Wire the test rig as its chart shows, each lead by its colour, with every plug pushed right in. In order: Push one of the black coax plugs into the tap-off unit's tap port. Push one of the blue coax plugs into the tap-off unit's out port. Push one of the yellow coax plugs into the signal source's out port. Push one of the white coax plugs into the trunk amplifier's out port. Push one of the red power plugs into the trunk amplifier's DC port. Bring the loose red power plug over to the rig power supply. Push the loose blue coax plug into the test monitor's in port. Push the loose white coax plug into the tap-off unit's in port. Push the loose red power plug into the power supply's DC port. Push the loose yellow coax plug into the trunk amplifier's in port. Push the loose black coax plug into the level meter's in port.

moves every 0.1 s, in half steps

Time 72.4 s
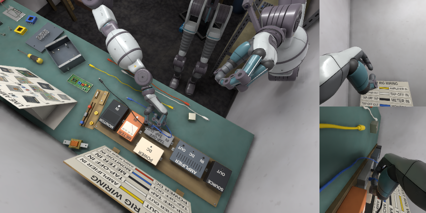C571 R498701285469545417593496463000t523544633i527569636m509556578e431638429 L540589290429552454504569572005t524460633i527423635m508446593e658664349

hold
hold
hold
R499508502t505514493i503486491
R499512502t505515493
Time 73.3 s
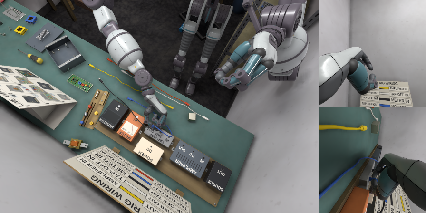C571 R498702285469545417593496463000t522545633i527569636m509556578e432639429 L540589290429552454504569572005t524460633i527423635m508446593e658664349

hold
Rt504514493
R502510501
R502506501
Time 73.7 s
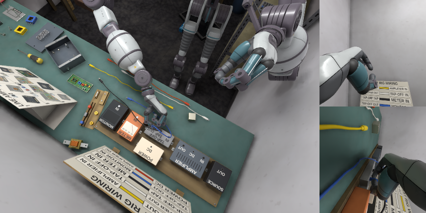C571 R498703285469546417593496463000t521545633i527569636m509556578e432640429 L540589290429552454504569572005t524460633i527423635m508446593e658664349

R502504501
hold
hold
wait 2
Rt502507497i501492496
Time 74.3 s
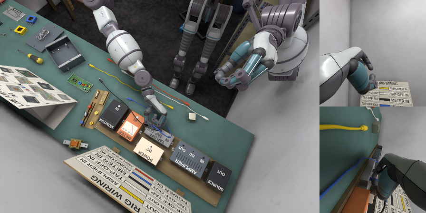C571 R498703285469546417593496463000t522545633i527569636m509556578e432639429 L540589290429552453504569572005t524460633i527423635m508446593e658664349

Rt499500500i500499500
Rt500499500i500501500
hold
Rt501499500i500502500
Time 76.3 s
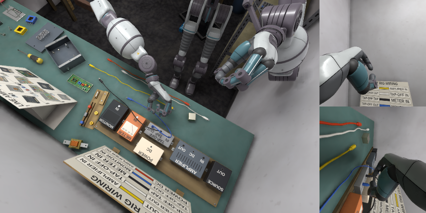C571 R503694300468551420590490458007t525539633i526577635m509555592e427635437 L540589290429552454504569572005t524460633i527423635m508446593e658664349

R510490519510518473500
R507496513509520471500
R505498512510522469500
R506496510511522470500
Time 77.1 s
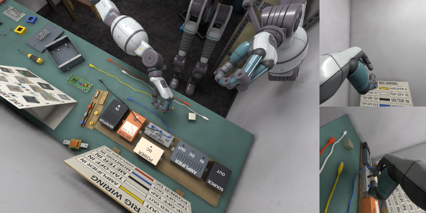C571 R506693306474575439563465431005t524540633i526577635m509555592e430643443 L540589290429552454504569572005t524460633i527423635m508446593e658664349

R503496511511522470500
R503498511511520470500
R503498511511520470500e505510507
R505500512510522469500e506512510
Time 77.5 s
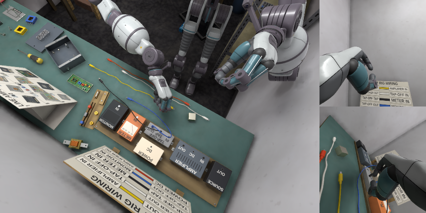C571 R507693309483584449544460420005t524540633i526577635m509555592e431646445 L540589290429552454504569572005t524460633i527423635m508446593e658664349

R503498511510522469500e507514508
R502498513511522470500
R502500513511522470500
R503500511511522470500
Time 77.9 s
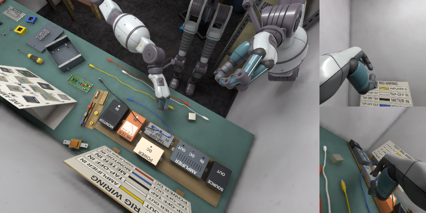C571 R508693311495590458522460411005t524540633i526577635m509555592e432649447 L540589290429552454504569572005t524460633i527423635m508446593e658664349

R505508512511522470500
R504510514510522469500
R505516516510520469500
R503520515510520469500
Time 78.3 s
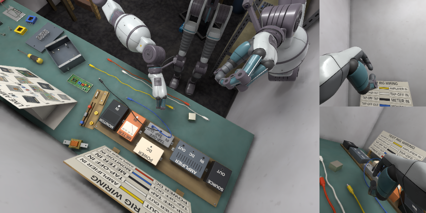C571 R510695315509593465500465406005t524540633i526577635m509555592e435653450 L540589290429552454504569572005t524460633i527423635m508446593e658664349

R504522514511522470500
R503524515511522470500
R503524515511522470500
R505524516511522470500e512516520
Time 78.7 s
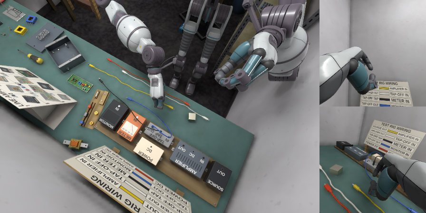C571 R511700318525592470478475406005t524540633i526577635m509555592e438657454 L540589290429552454504569572005t524460633i527423635m508446593e658664349

R505524516511522470500
R503522515510522469500
R504528518511520470500
R503524515511520472500
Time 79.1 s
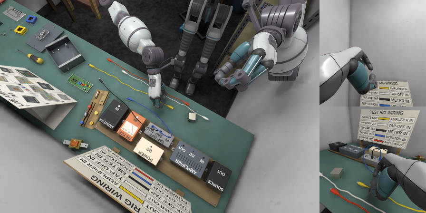C571 R513705322540588473460489409005t524540633i526577635m509555592e441661459 L540589290429552454504569572005t524460633i527423635m508446593e658664349

R502520513509518475500
R502516513506514480500
R502512508505510487500
R502506505504506493500
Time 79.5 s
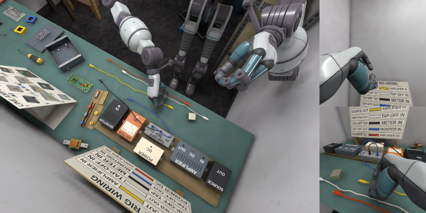C571 R514707324548583472451499413005t524540633i526577635m509555592e443664462 L540589290429552454504569572005t524460633i527423635m508446593e658664349

R502502501502502496500
hold
hold
hold
R509506496
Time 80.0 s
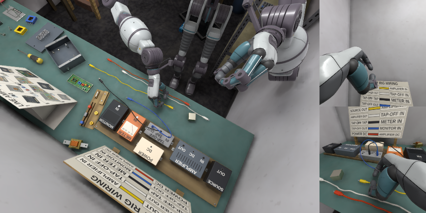C571 R514707324549583472451500413005t524540633i526577635m509555592e443664462 L540589290429552454504569572005t524460633i527423635m508446593e658664349

R519512490500502500500
R532520483500504500500
R537526477e536532476
R536532479500502500500e533530477
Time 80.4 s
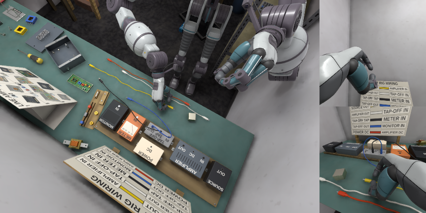C571 R520712320548583472449500414005t524540633i526577635m509555592e449669459 L540589290429552453504569572005t524460633i527423635m508446593e658664349

R525532484e527524483
R513526493500502500500e519516494
R506514497
R502506501
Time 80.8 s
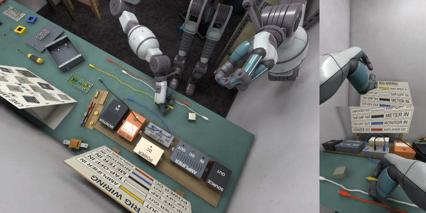C571 R523716318548583471449500414005t524540633i526577635m509555592e453673457 L540589290429552453504569572005t524460633i527423635m508446593e658664349

hold
hold
Rt500499500
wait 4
R500502500
hold
hold
Rt499501500i500499500
Rt499504500i500495500
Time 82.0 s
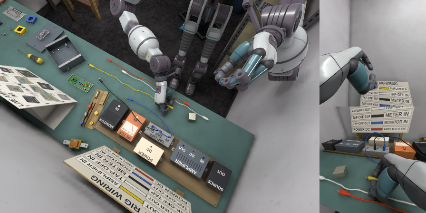C571 R523717318548583471449500414005t525540633i526577635m509555592e453673457 L540589290429552454504569572005t524460633i527423635m508446593e658664349

hold
Rt500504500i501495500
R498502499t500503500i501495500
Rt500498500i500500501
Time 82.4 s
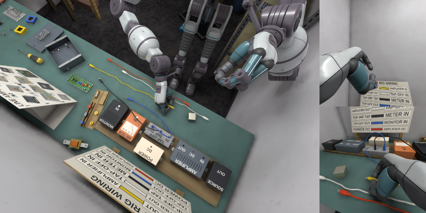C571 R523716319548583471449500414000t524543633i527572635m509555592e453673457 L540589290429552454504569572005t524460633i527423635m508446593e658664349

Rt500503499i500497499m500500499
Rt500507497i501493496m500499496
Rt501510496i502491495
Rm500500496
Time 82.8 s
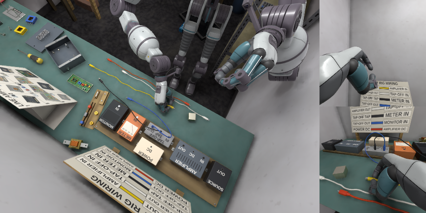C571 R523717319548583471449500414000t525544633i527570635m509554589e453673457 L540589290429552454504569572005t524460633i527423635m508446593e658664349

Rm500500496
Rm500500496
Rt500506498i500494497m500500496
Rt500505498i500495498m500500496
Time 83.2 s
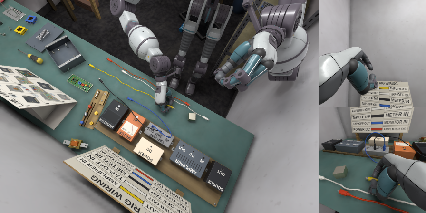C571 R523717319548583471449500414000t525544633i528570635m509554585e453673457 L540589290429552454504569572005t524460633i527423635m508446593e658664349

R500496500499500502500t500508497i501492496m500500496
R500490500500498504500t501510496i502490495m500500497
R502476496499494506500t501509496i502491495m500501497
R506462494497490510500t501505497i501494497
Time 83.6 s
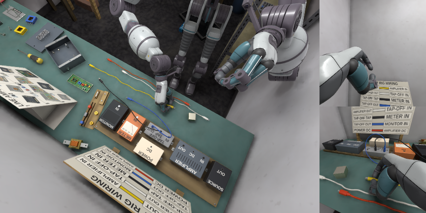C571 R523715318546584472450498413000t524545633i527570635m509554580e452672457 L540589290429552454504569572005t524460633i527423635m508446593e658664349

R512452486496486516500t501505498m500501498
R520446479495480522500m500501499
R528440469493476526500e484474437
R533442463492474528500e487474430
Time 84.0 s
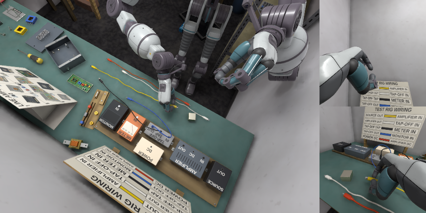C571 R526704315538589473462488408000t524544633i527570635m509556578e449668448 L540589290429552453504569572005t524460633i527423635m508446593e658664349

R535444460494474528500e493474424
R538446459493474530500e498474422
R536444458491474529500t501506497
R538446459491474529500t501505498i501495498
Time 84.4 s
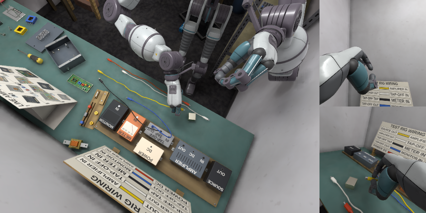C571 R533693306523594474483477404000t524544633i527570635m509556578e449663433 L540589290429552453504569572005t524460633i527423635m508446593e658664349

R538448459494474528500
R540454455494474528500
R541464452493474530500t501506497i501494497
R547474450491472529500i501495497e516466423
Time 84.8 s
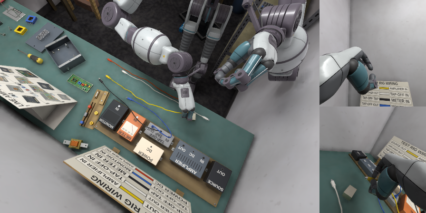C571 R540684297508596472507471404000t524544633i527570636m509556578e451657417 L540589290429552453504569572005t524460633i527423635m508446593e658664349

R549480447491472529500
R548486444492474528500
R551492443492474528500t501507497i501493497
R551494443491474529500t501508496i501492496
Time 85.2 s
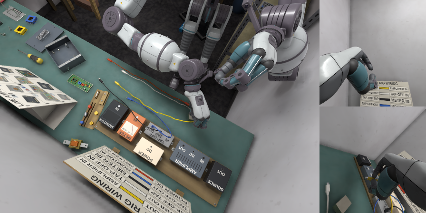C571 R550682286495594467531470410000t524544633i527570635m509556578e457651402 L540589290429552453504569572005t524460633i527423635m508446593e658664349

R551492443491474529500t502510496i502491495e532462427
R551492443493474530500t501511495i502490494e534456427
R549492442493474530500t501512494i502489493e537456431
R551492443492472528500e539458435
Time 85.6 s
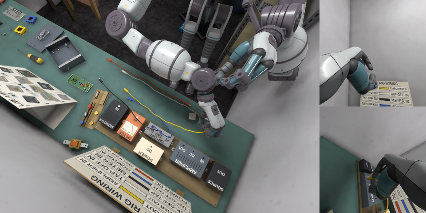C571 R559680274482589459553474419000t524545633i527570636m509556578e464643387 L540589290429552453504569572005t524460633i527423635m508446593e658664349

R550494445492472528500e539458439
R550492445491474529500e543456441
R550492445491474529500e547452441
R550496445492474528500
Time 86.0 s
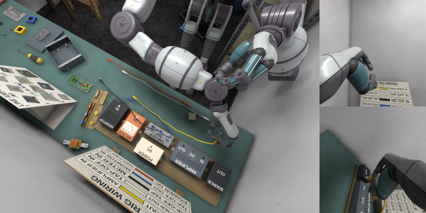C571 R569678262473582450571482432000t524545633i527570636m509556578e473634375 L540589290429552453504569572005t524460633i527423635m508446593e658664349

R546498443492472528500
R541502440493472530500
R533506438493474530500
R529514436492474528500
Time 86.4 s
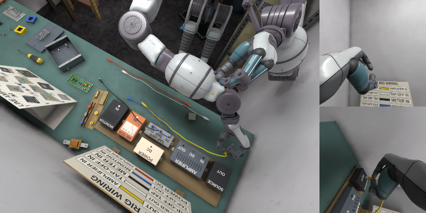C571 R577679251467574441584494446000t524545633i527570636m509556578e484624365 L540589290429552453504569572005t524460633i527423635m508446593e658664349

R524516438493476526500
R519518442494478524500
R513512455494482520500
R509512471495486513500
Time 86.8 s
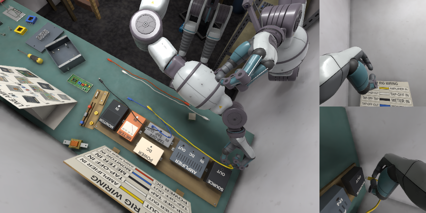C571 R582682238465563431592509461000t524545633i527570636m509556578e494618358 L540589289429552453504569572005t524460633i527423635m508446593e658664349

R504504484496492507500
Rt501508496i502492495
R501500498t501505498i501495497
hold
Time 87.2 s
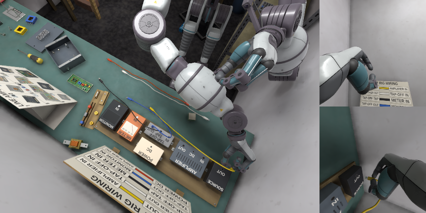C571 R582682235466561429593511465000t525545633i527570635m509556578e496617357 L540589290429552454504569572005t524460633i527423635m508446593e658664349

hold
hold
hold
hold
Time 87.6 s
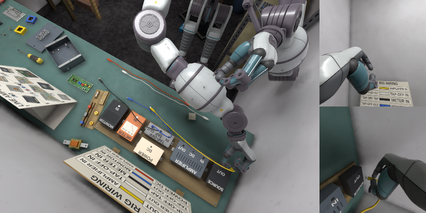C571 R582682235466561429593511465000t525545633i527570635m509556578e496617357 L540589290429552454504569572005t524460633i527423635m508446593e658664349

hold
hold
R498512499507500499500e506486492
R496526498513500500500
R496538495518502500500i501494497
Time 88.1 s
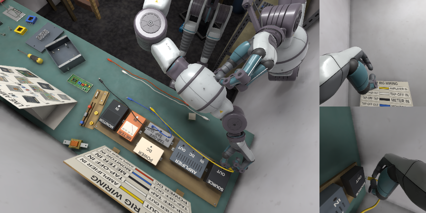C571 R582685235466564432593512465000t525545633i527570635m509556578e498615356 L540589290429552453504569572005t524460633i527423635m508446593e658664349

R497542494519502499500i501495497
R498534492514500499500
R500518491t500506497i501494497e517510498
R498508495502500501500t500505497i501495497
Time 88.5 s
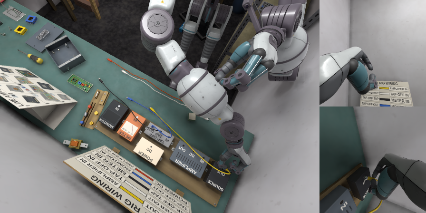C571 R581692234465570438593515466000t525545633i527570635m509556578e503615355 L540589289429552453504569572005t524460633i527423635m508446593e658664349

R500504500t500505498
hold
hold
hold
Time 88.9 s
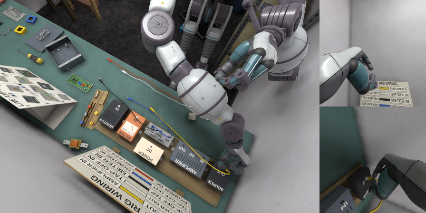C571 R581692234465570438593516466000t524544633i527570635m509556578e503616355 L540589290429552454504569572005t524460633i527423635m508446593e658664349

hold
hold
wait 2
R501504498e505510503
R502510496e509520505
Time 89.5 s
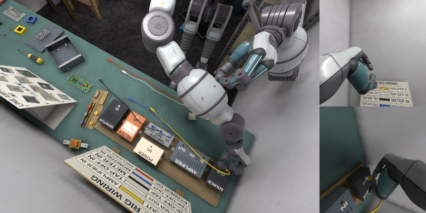C571 R581693234465570438593516466000t524544633i527570635m509556578e503616355 L540589290429552454504569572005t524460633i527423635m508446593e658664349

R504512493e513524505
R503512490e514522503
R502506488e512514502
R499506488496500500500e508510502
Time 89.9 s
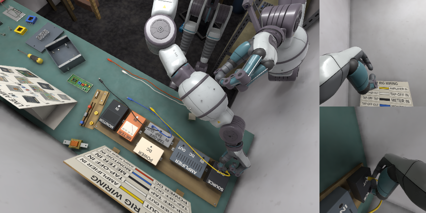C571 R582694231465570438593516466000t524544633i527570635m509556578e506620356 L540589289429552454504569572005t524460633i527423635m508446593e658664349

R499506493494500499500
R502506496491500500500
R500506500484500496500
R501506503477500497500
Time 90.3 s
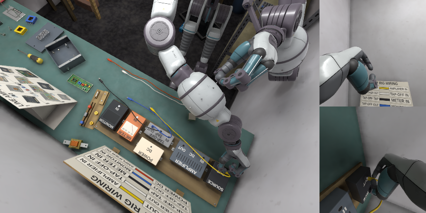C571 R582695231466565432593511464000t524544633i527570635m509556578e506624357 L540589290429552454504569572005t524460633i527423635m508446593e658664349

R497508505472500494500t501506497i501494497
R501506507467500494500t501507497i501493497
R497508510465500493500t502509496i501492496
R498508512466500496500t503510495i502491495e491590554
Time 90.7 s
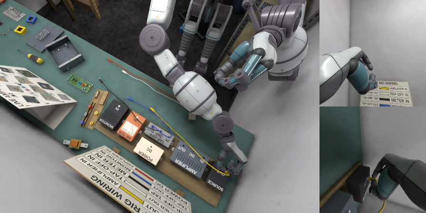C571 R582695232469551420593499463000t523544633i527570636m509556578e501639365 L540589290429552454504569572005t524460633i527423635m508446593e658664349

R499508511471500496500t503511494i502490494
R500508509474500498500t503512494i502489493
R502508510479500498500i502489494
R502508508485500499500
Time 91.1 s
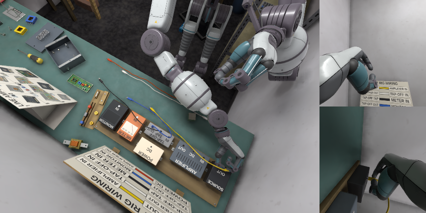C571 R581695233470539413593491464000t523545633i527570635m509556578e502653374 L540589290429552454504569572005t524460633i527423635m508446593e658664349

R502506505502500501500
R502504501519500503500
R499502497519500503500
R500504500511500501500t504510495i502490494
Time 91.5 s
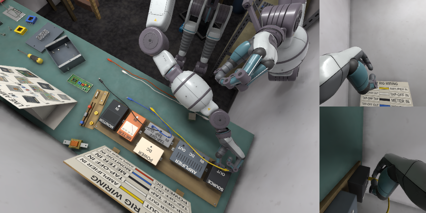C571 R582696233469545416593496463000t522545633i527570636m509556578e500647371 L540589289429552453504569572005t524460633i527423635m508446593e658664349

R501504503t504509496i502491495
Rt504510495i502490494
Rt504512495i502489494
R499506502t504514493i503487492
R499510502i503486492
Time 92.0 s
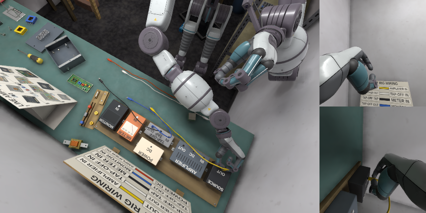C571 R582696234469546417593496463000t523545633i527570636m509556578e500646370 L540589290429552454504569572005t524460633i527423635m508446593e658664349

R499514502
R499518502
R498518499
R496520498
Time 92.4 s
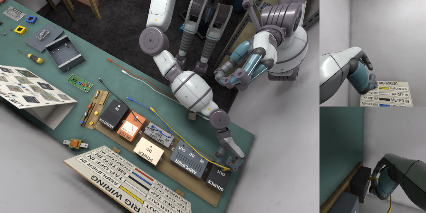C571 R582697234469546417593496464000t523545633i528571636m509556578e501647371 L540589290429552453504569572005t524460633i527423635m508446593e658664349

R498518499
R498514499
R498508499
R498500499
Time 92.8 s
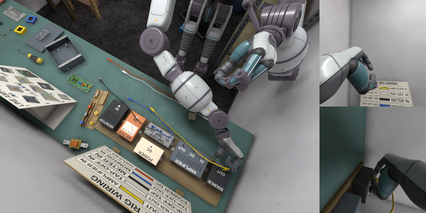C571 R582699234469546417593496463000t523545633i528571636m509556578e501648371 L540589290429552454504569572005t524460633i527423635m508446593e658664349

R498498499
hold
hold
Rt505510496i501488493
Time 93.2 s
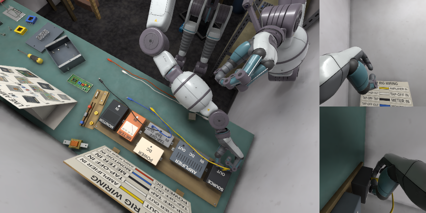C571 R582699234469546417593496463000t523545633i528571636m509556578e501648371 L540589290429552454504569572005t524460633i527423635m508446593e658664349

Rt504506497i500492495m500500499
R500500500t504506498i500493496
hold
Rm500500501
Rt502504498i501497498
Rt500501500i500499500m500500501
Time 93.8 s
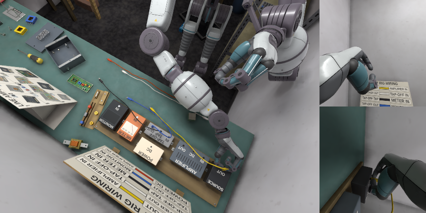C571 R581698234469546417593496463000t525544633i527570636m509556578e501648371 L540589290429552454504569572005t524460633i527423635m508446593e658664349

Rt500499500i500501500m500500499
Rm500500499
Rt500499500i500502500
Rt500498500
Rt500495500i499505500
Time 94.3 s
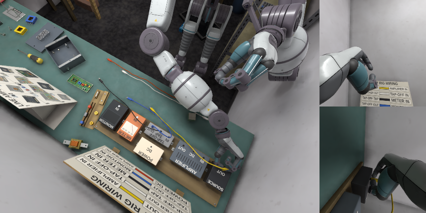C571 R582698234469546417593496463001t525542633i527572636m509556578e501648371 L540589290429552454504569572005t524460633i527423635m508446593e658664349

Rt500493500i499506500m500499506
Rt500496500m500498510
Rt500499500m500499510
Rt500501500i500501499m500500509
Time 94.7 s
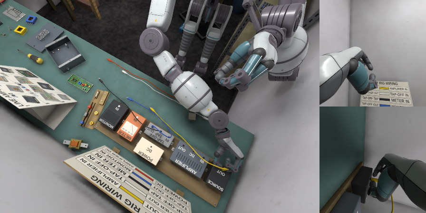C571 R582698234469546417593496463008t524538633i526578636m509554588e501648371 L540589290429552454504569572005t524460633i527423635m508446593e658664349

hold
R500500500m500500504
R500498500
R498490499
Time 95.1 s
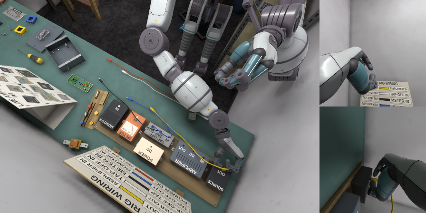C571 R582698234469546417593496463007t524538633i526578635m509554593e501648371 L540589290429552454504569572005t524460633i527423635m508446593e658664349

R497480496
R497476494
R495480493
R496488495
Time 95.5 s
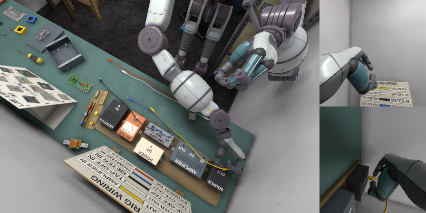C571 R581694233469546417593496463007t524538633i526578635m509554593e499645370 L540589290429552454504569572005t524460633i527423635m508446593e658664349

R497494496
hold
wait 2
Rt500503500i501497500
Rt500505500i501495500
